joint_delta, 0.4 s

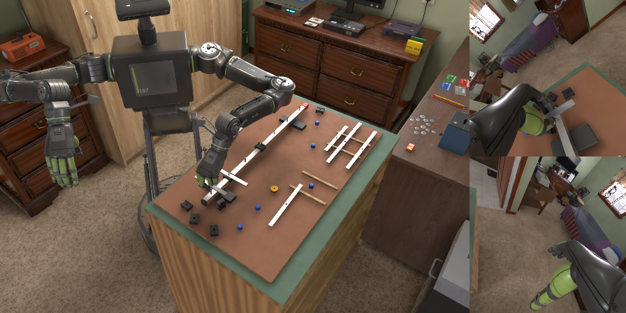R joints 111 47 -87 97 -102 82 -130, 549 -215 1163, 0 0 -100, 100 0 0, 96, tips 15 -12 123, 21 106 124, 4 106 125, -13 107 122, -28 104 102. L joints 74 53 -73 108 76 -60 10, 496 159 970, 0 0 -100, -71 70 0, 9, tips 15 -34 124, 24 -58 125, 7 -59 125, -10 -43 56, -22 -42 51. Torso joints 432. Base. Camera 1357 153 1926, -71 8 -70, 14 99 -3

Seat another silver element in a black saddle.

L477500491506459521526491t502482494i498509496m499507496r500500500l500500500 B500500500
